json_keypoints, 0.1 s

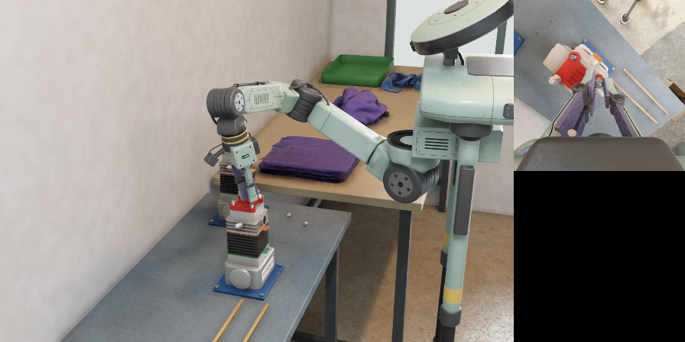R 602 194 272, -17 -13 -98, -60 80 0, 12. Base. Camera 188 1638 992, 24 -88 -40, -97 -25 -3
{"arm": {"points": [622.0, 208.8, 389.6, 611.3, 181.0, 272.3, 592.2, 206.3, 272.3]}, "base": [0.0, 0.0, 0.000]}

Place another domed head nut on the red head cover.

{"arm": {"points": [622.0, 208.8, 386.6, 607.9, 185.5, 269.3, 595.6, 201.8, 269.3]}, "base": [0.0, -0.1, 0.000]}
